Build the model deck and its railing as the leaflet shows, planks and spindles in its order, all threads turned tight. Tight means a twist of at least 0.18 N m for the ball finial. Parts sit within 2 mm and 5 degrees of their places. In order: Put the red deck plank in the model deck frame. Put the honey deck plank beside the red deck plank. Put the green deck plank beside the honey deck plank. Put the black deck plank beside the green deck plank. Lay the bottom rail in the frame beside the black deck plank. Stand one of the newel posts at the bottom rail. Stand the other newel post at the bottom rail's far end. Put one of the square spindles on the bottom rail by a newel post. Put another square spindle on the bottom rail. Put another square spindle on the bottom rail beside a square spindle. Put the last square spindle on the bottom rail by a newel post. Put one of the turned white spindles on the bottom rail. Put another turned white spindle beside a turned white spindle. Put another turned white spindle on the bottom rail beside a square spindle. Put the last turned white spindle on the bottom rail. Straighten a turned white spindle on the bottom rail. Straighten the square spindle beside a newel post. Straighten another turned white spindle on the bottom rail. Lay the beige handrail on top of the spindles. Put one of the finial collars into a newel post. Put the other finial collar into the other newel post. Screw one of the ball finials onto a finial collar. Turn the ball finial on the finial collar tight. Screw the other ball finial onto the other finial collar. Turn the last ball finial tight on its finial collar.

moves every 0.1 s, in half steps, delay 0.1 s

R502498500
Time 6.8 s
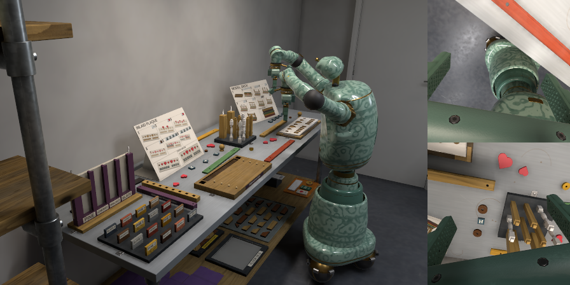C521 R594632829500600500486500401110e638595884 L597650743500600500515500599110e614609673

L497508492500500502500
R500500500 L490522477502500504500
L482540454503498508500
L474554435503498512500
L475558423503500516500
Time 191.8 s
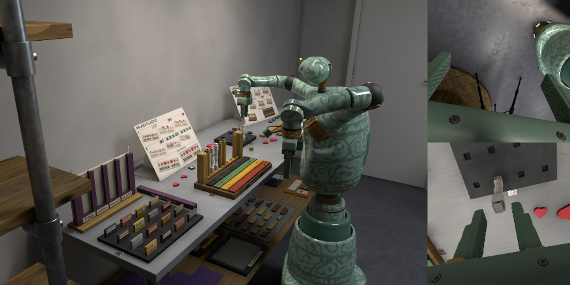C521 R547671807500600500553500585032e618620822 L566649565500600500529500596110e637582577

R502542500
R502528500
R500512500
hold
hold
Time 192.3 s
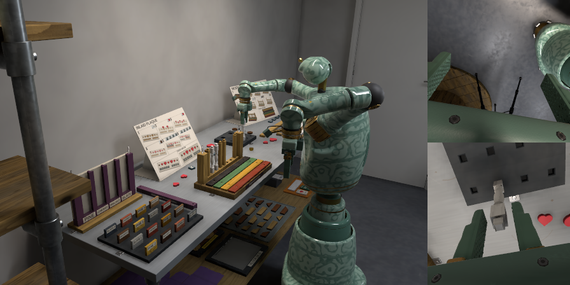C521 R547679807500600500553500585032e618624822 L566649565500600500529500596110e637582577

R502500500500500500477
hold
hold
R500498500
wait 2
R500496500
R500482500502500500493
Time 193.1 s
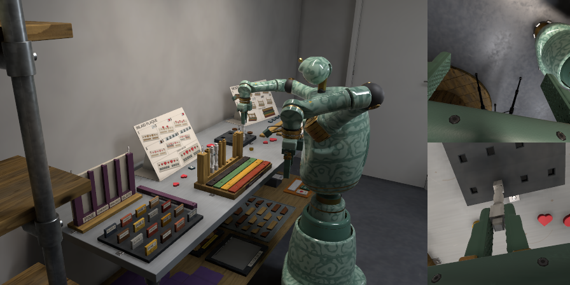C521 R547679807500600500553500585015e618624822 L566649565500600500529500596110e637582577

R500466500
R500460500
R502462500
R502478500
R500492500
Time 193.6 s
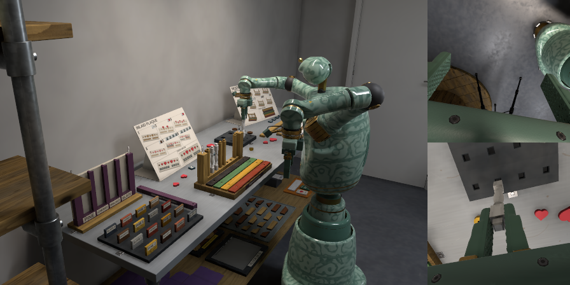C521 R547672807500600501553500585015e618621822 L566649565500600500529500596110e637582577

hold
hold
R500476498
R500450498
R499422492
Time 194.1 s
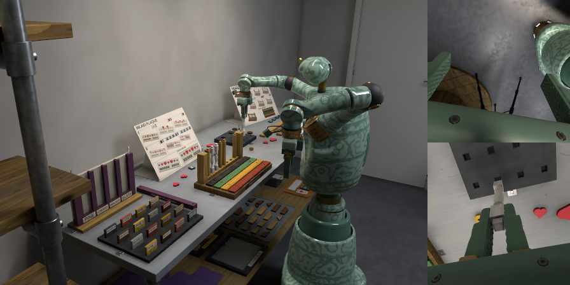C521 R547669807500600501553499585015e618619822 L566649565500600500529500596110e637582577

R497404486
R492396475
R487398463
R483408446
R478422432
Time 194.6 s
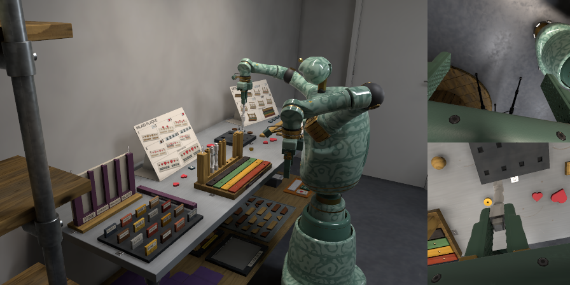C521 R545644802500600501553500585015e614606817 L566649565500600500529500596110e637582577

R473442415
R470462405
R469480399
R469492397
R467498395
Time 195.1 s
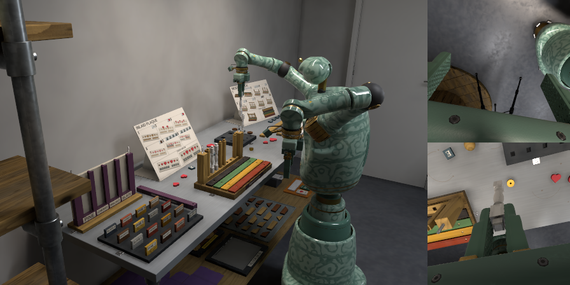C521 R538630778500600501553499585015e602597805 L566649565500600500529500596110e637582577

R467500395
R467500397
R467500397498500502500
R467500395
R467502395
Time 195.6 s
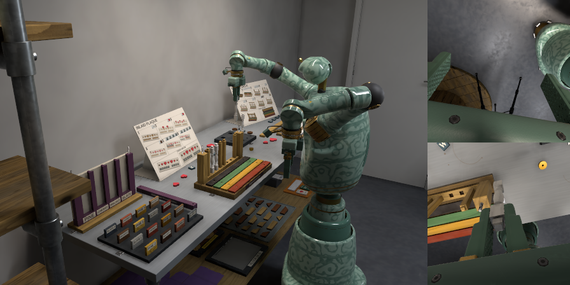C521 R530630749501600501553499585015e587596788 L566649565500600500529500596110e637582577

R467508397
R469520399
R470540405
R473558417
R478578434
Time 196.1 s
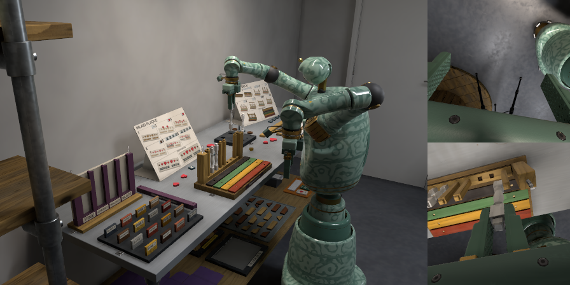C521 R522634721501600501553499585015e577598764 L566649564500600500529500596110e637582577

R484592452
R491600469e478568494
R493600483e484568505
R499580494e489554509
R500554498e495538510
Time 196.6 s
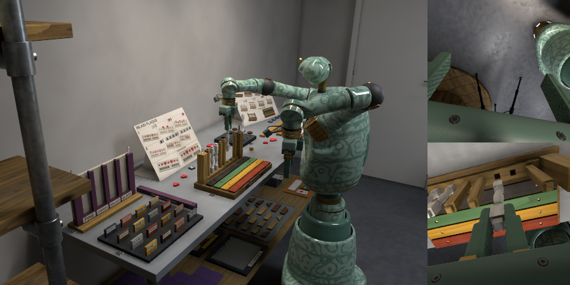C521 R518659709501600500553499585015e570614757 L566649565500600500529500596110e637582577

R502526500
hold
hold
hold
R500512502
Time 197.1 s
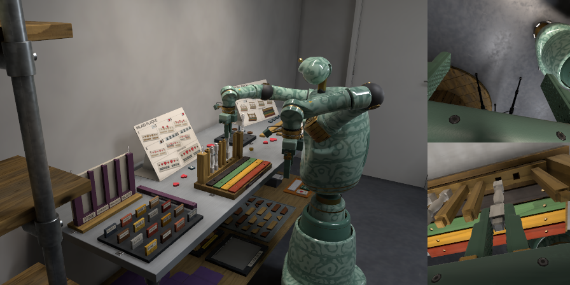C521 R518667708500600500553500585015e570619759 L566649565500600500529500596110e637582577

R500526502
R502526500
R502520500
R500518500
R500518500
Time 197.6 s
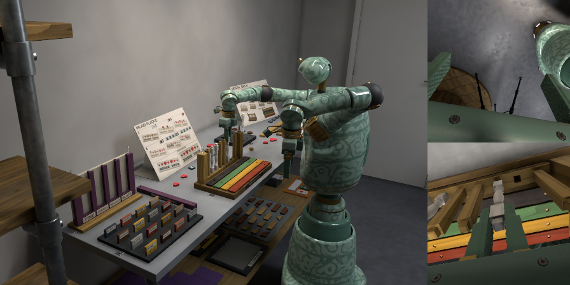C521 R518672708500600500553500585015e569622759 L566649565500600500529500596110e637582577

hold
R502502500
hold
hold
R500502500500500500511
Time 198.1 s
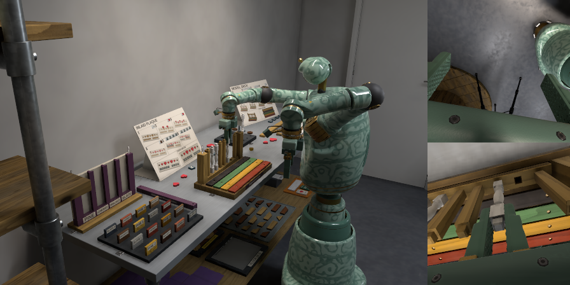C521 R518674708500600500553500585015e569624759 L566649565500600500529500596110e637582577

hold
hold
R502498500
hold
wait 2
R500478500
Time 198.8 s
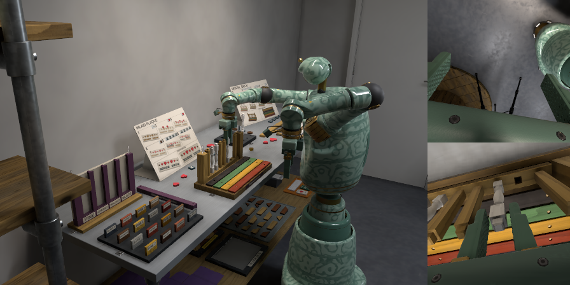C521 R518674708500600500553500585026e569624760 L566649565500600500529500596110e637582577

R502454502
R505438514500506500500
R509432535500516500506
R516450564498526500500
R522474590498534500500
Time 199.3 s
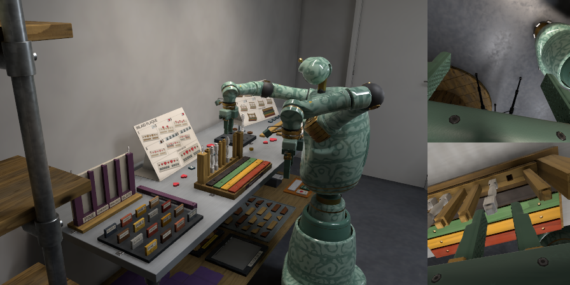C521 R519661714499600500560500580032e571616762 L566649564500600500529500596110e637582577

R527488601500536498500
R527492605500536498500
R527496601500534498500e537508580
R527498603502534498500e540510574
R527498605502534498500
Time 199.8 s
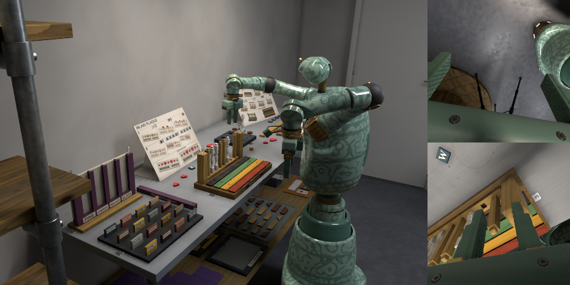C521 R526658741500600499583501556032e579616786 L566649565500600500529500596110e637582577

R527498603500534498500
R527498603500534500500
R527500603502532500500
R527500603502532498500
R525500601500534498500
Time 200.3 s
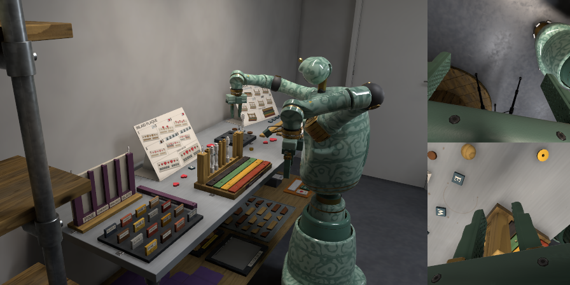C521 R532658770500600500596500527032e592617804 L566649565500600500529500596110e637582577

R525500603500534500500
R527500601502532500500
R527502601502532498500
R527502601500534498500
R525504601500534500500
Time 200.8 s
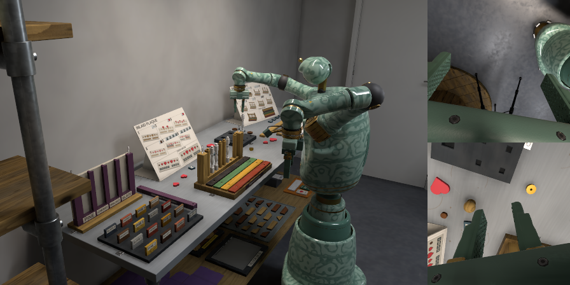C521 R538658798500600500600500496032e605618815 L566649565500600500529500596110e637582577

R525506601502534500500
R527508603502536500500
R527510601502536500500
R525516599502536500500
R522522590502536500500
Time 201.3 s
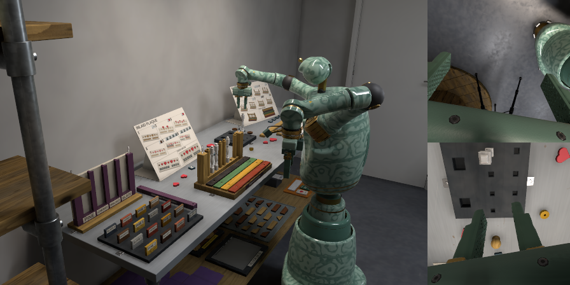C521 R545661826500600500593500463032e615619821 L566649565500600500529500596110e637582577

R515530558502526500500
R508532527502514500500
R501520506500506500500
R500506500500502500500
hold
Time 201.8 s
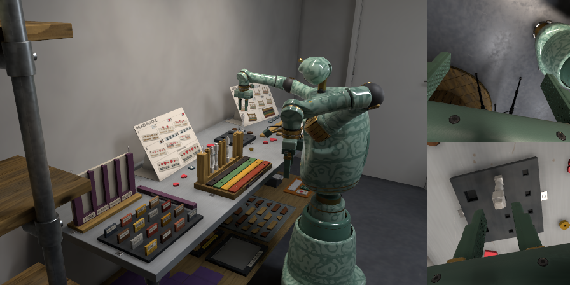C521 R547667837500600500585500447032e617623822 L566649565500600500529500596110e637582577

hold
R500512498
R502528498
R502542500
R502548500
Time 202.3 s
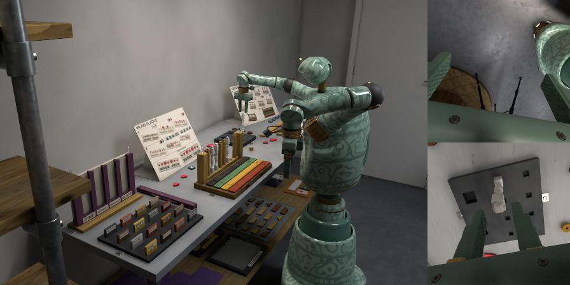C521 R547671837500600500585500447032e617625822 L566649565500600500529500596110e637582577

R500540500
R500526500
R500512498
R502504500
hold
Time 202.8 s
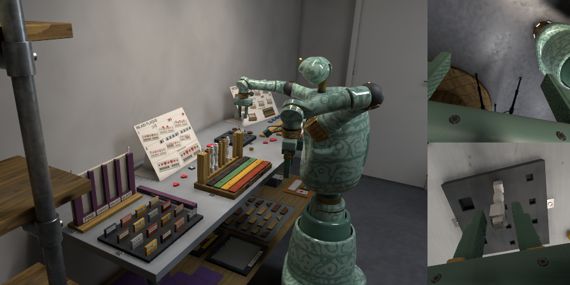C521 R547679836500600500585500447032e618629823 L566649565500600500529500596110e637582577

R500498500500500500477
hold
hold
hold
R502496500
R502482500500500500493
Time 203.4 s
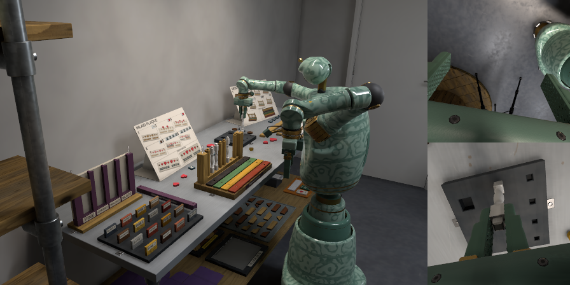C521 R547679837500600500585500447015e618629823 L566649565500600500529500596110e637582577

R500466500
R500460500
R500462500
R502478500
hold
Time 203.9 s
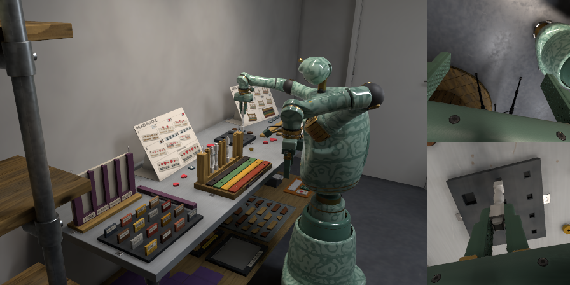C521 R547671837500600500585500447015e617625822 L566649565500600500529500596110e637582577

R500498500
hold
R501498494
R494492477500494500500
R488486457500486502500
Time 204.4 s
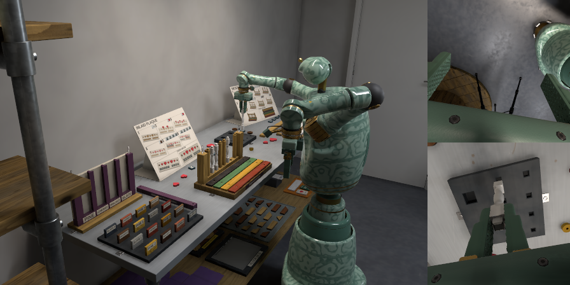C521 R547670836500600500585500447015e617625822 L566649565500600500529500596110e637582577

R478478428502478502500
R474474407502472502500
R471474397502466502500
R471474395502464502500
R471476395502464504500
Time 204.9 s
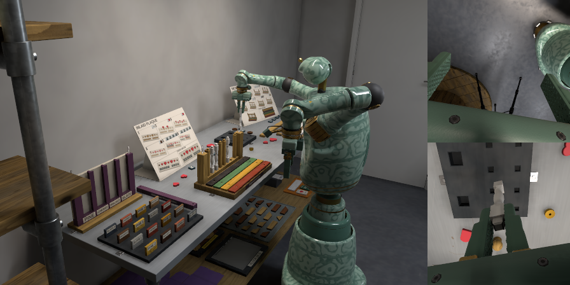C521 R542665816498600502595502468015e614623820 L566649565500600500529500596110e637582577

R473480393502464504500
R473482393504462504500
R473482393503460506500
R473484393503460506500
R475486393505460507500
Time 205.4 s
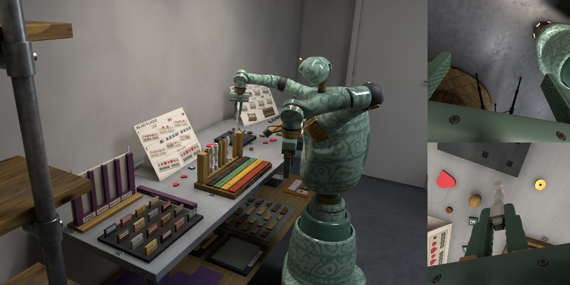C521 R535660787493600504600507503015e603619814 L566649565500600500529500596110e637582577

R476486391505460507500
R476486391505458507500
R475488393508458505500
R475488393508460505500
R475488393507460507500
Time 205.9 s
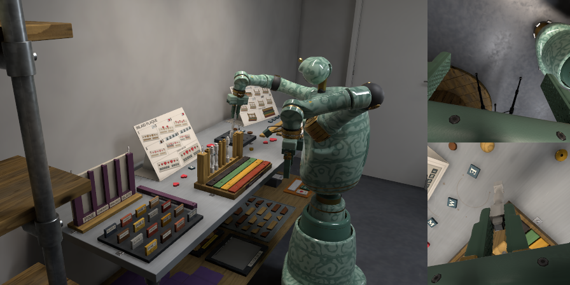C521 R529656757486599507590510542015e589616801 L566649565500600500529500596110e637582577

R477488394509460507500
R478488392510460505500
R477494394508458503500
R486526408501460486500
R498556428493464469500
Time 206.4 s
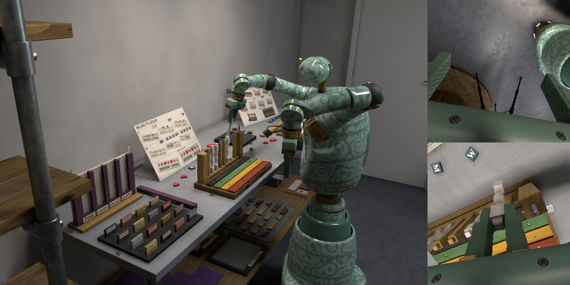C521 R523654727479597508567508573015e577611780 L566649564500600500529500596110e637582577

R504562458491476471500
R505550484492490481500
R504528496495496490500
hold
R502500500
